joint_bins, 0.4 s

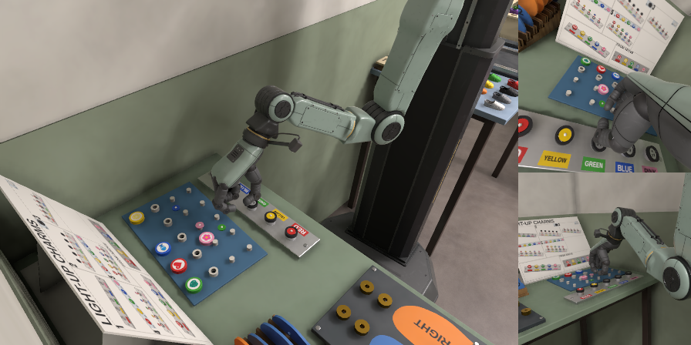R joints 27 6 112 11 -82 -3, 566 -171 863, 4 12 -99, 95 -32 -1, 9, tips 22 35 128, 24 75 130, 8 52 88, -13 49 79. Torso joints 649. Camera 1038 282 1535, -58 -48 -65, -65 76 1

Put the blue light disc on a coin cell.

152 167 73 146 137 96 16 128 129 129 128 129 129 128 128 128 128 128 128 128
